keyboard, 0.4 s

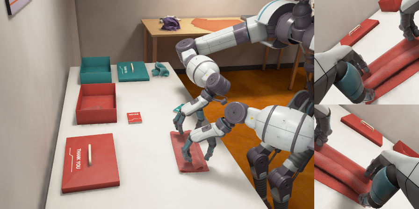R 163 739 1145, -3 100 1, -99 -3 -13, 51, tips 21 22 153, 30 94 155, 6 94 154. L 182 739 947, -4 100 0, 100 4 1, 50, tips 21 -23 153, 30 -93 155, 6 -93 155. Base. Camera 789, 1 47 88, 100 -2 0

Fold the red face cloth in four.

R> a1 f11 s2 q1 j1 z2 L> f10 w2 e1 j1 z4
